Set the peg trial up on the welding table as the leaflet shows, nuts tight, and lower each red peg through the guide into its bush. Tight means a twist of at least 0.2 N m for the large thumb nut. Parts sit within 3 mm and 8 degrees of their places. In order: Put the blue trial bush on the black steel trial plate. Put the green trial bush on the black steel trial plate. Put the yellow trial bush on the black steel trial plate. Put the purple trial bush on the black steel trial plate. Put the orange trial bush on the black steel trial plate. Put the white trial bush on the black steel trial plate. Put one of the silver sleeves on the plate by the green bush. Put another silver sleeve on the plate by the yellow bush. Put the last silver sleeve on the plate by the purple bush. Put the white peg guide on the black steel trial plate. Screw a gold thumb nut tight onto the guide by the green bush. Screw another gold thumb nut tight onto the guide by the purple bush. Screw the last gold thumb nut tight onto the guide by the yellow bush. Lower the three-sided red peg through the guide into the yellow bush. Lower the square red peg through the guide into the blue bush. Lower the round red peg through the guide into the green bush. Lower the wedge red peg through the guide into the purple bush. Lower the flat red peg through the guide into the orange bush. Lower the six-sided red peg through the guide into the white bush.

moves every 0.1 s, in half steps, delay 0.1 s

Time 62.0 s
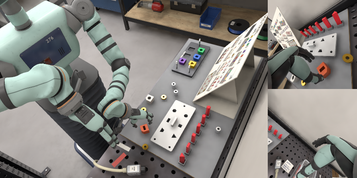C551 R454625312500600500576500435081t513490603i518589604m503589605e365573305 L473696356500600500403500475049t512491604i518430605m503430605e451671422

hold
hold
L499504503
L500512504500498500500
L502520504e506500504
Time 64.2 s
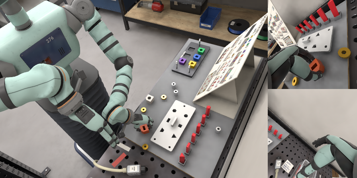C551 R454625313500600500576500435081t513490603i518589604m503589605e365573305 L473707356500600500403500474032t513484605i518440605m503440605e455670424

Li499511498m500504499
Lm500505499
L499492503i499512497
L499488503
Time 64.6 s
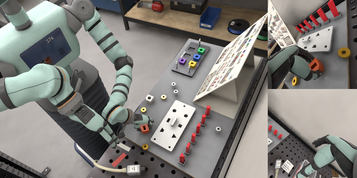C551 R454625313500600500576500435081t513490603i518589604m503589605e365573305 L473707356500600500403500474029t513481604i518440606m503439605e455670424

L498478501
L498470501
L498468501
L499472503
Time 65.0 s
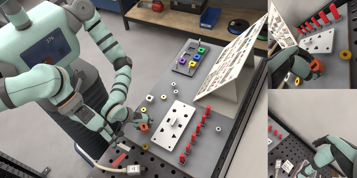C551 R454625313500600500576500435081t513490603i518589604m503589605e365573305 L473703356500600500403500474029t513481604i517440605m503439605e453670424

L499482503
hold
hold
hold
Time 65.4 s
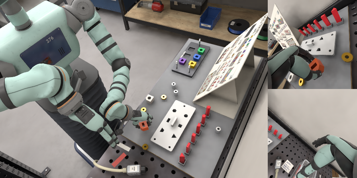C551 R454625312500600500576500435081t513490603i518589604m503589605e365573305 L473700356500600500403500474029t513481604i517440605m503439605e451671423

L506494517500502500500e498508514
L517492534500506500500e501518533
L532490558498512501500e524518560
L543486581499518503500e537516582
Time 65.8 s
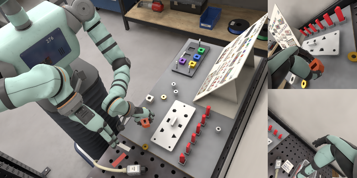C551 R454625312500600500576500435081t513490603i518589604m503589605e365573305 L476699361500600500403500477029t513481604i517440605m503439605e451673426

L552484593500520504500e542508595
L555484595500520504500
L555484595499520503500
L555484595499522503500e560462618
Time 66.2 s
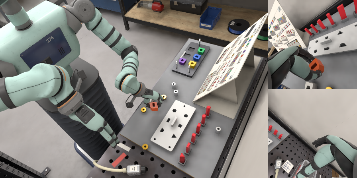C551 R454625313500600500576500435081t513490603i518589604m503589605e365573305 L487696381497600499400497493029t513481604i517440605m503439605e460675448

L555484595500522504500e552450620
L553484596500520504500e536446619
L553482596499520503500
L555482595499520503500
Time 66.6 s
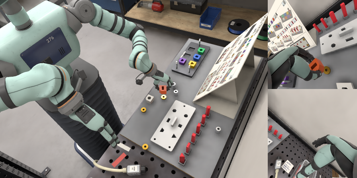C551 R454625313500600500576500435081t513490603i518589604m503589605e365573305 L500693402494600499401495509029t513481604i517440605m503439605e471665475

L554482594497520504500
L552484594497522504500
L552484594499522503500
L552482594499520503500
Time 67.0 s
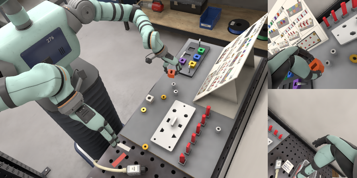C551 R454625313500600500576500435081t513490603i518589604m503589605e365573305 L512690423492600499404492526029t513481604i517440605m503439605e470651499

L553482592497520504500
L553482592497522504500e473454552
L552482593496522502500
L552484593498520501500
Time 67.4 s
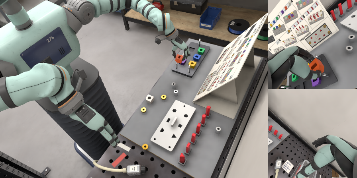C551 R454625313500600500576500435081t513490603i518589604m503589605e365573305 L524687444489599498410490542029t513481604i517440605m503439605e465638513

L550486589498520501500
L545494580498518501500e494500505
L533516560498514501500
L518538536500510500500
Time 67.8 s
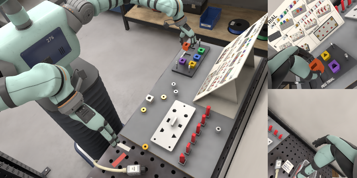C551 R454625313500600500576500435081t513490603i518589604m503589605e365573304 L535686463487599497417491554029t513481604i517440605m503439605e462633518

L506554517
L500558504
L496546497
L495528498
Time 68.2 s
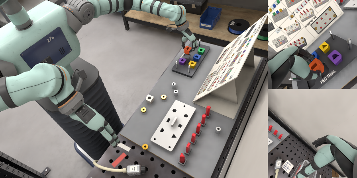C551 R454625313500600500576500435081t513490603i518589604m503589605e365573304 L538698466487599497418490557029t513481604i517440605m503439605e461641515

L496512500
hold
hold
hold
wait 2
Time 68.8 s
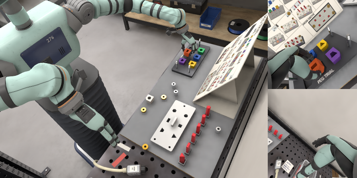C551 R454625313500600500576500435081t513490603i518589604m503589605e365573304 L537701466487599498418490557029t513481604i517440605m503439605e461644514

L497494499
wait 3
L495502498498498501500
L495506498496498500500
L497508499
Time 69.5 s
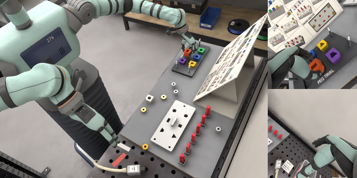C551 R454625313500600500576500435081t513490603i518589604m503589605e365573304 L537701466487599497418490556029t513481604i517440605m503439605e460644514

L497506499
L497502499
hold
L500496500
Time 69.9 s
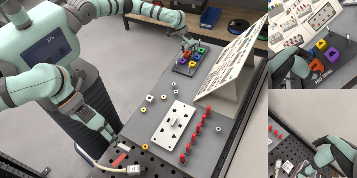C551 R454625313500600500576500435081t513490603i518589604m503589605e365573304 L537703466487599496418491556029t513481604i517440605m503439605e460645514

L503498501
L498500501503500492500
L493500499503500485500
L493502499503500483500
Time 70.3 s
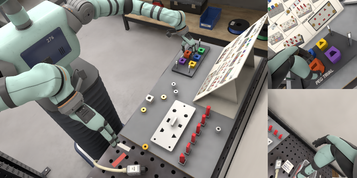C551 R454625313500600500576500435081t513490603i518589604m503589605e365573304 L538704466489599497418493556029t513482604i517440605m503440605e460646514

L493504499503500483500
L493502499
L495502498500500496500
hold
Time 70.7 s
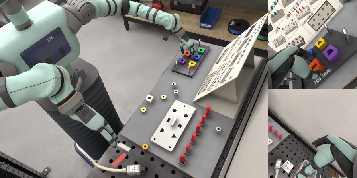C551 R454625313500600500576500435081t513490603i518589604m503589605e365573305 L537705466500600498417501556029t513482604i517440605m503440605e456648516

L496498500
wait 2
Lt501488497i500508498m500503499
Lt500496500i500503500m500501500
Lt500501500i500499500m500499500
Lt500501500i500499500m500499500
Lt500502500i500498500m500498500
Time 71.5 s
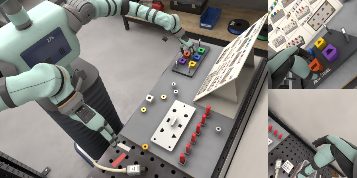C551 R454625313500600500576500435081t513490603i518589604m503589605e365573305 L537706465501600498417502556032t513483605i518439606m503438605e455648516

Lt500502500i500498500m500497500
Lt500503500i500497500m500496500
Li500497500m500498500
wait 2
Lm500499500
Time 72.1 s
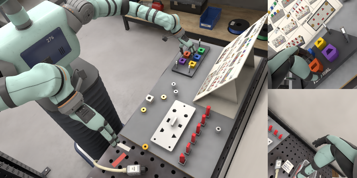C551 R454625313500600500576500435081t513490603i518589604m503589605e365573305 L536706466501600498417502556039t513486605i518435606m503436605e455648516

L496496500
L496494500
L496484500
L495470498
L487458488
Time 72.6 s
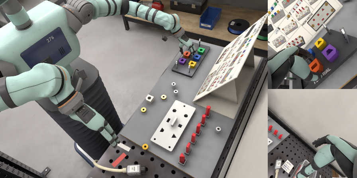C551 R454625313500600500576500435081t513490603i518589604m503589605e365573305 L536705466501600498417502556039t513487605i518435606m503435605e455647516

L477452476
L459464454
L444480434501500502500e496510497
L436490423
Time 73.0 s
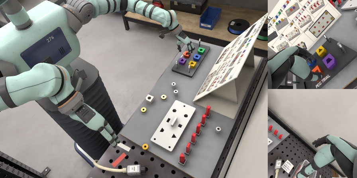C551 R454625313500600500576500435081t513490603i518589604m503589605e365573304 L531696460501600498417502556039t513487605i518435606m503435605e455643519

L432494418
L429498417500500500500
L429498417t500502500i500498500m500497500
L429496417t500505500i500495500m500495500
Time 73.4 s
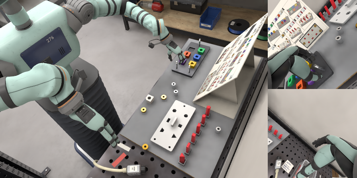C551 R454625313500600500576500435081t513490603i518589604m503589605e365573305 L517696442501600499417501556039t513487605i518435606m503435605e454649516

L431496416
L431496416e510552445
L429496417501502502500e509554437
L429498417
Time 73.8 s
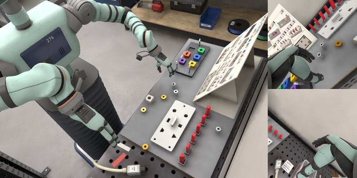C551 R454625313500600500576500435081t513490603i518589604m503589605e365573305 L502696423501600499417501556048t512491605i518430606m503430605e456659506

L431498416
L433496422
L439496428
L452496446
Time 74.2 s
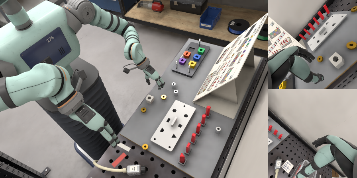C551 R454625313500600500576500435081t513490603i518589604m503589605e365573305 L487696405500600500417500556049t512491605i518430606m503430605e457671490

L469496466
L484498486
L495498498500500500500
hold
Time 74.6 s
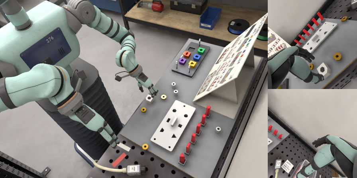C551 R454625313500600500576500435081t513490603i518589604m503589605e365573305 L479696397500600500417500556049t512491605i518430606m503430605e455676481

hold
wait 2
L498498501
hold
L499498503
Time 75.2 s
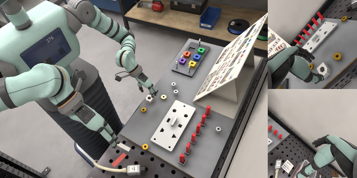C551 R454625313500600500576500435081t513490603i518589604m503589605e365573305 L479696397500600500417500556049t512491605i518430606m503430605e455676481

hold
hold
hold
L499504498
L499512498
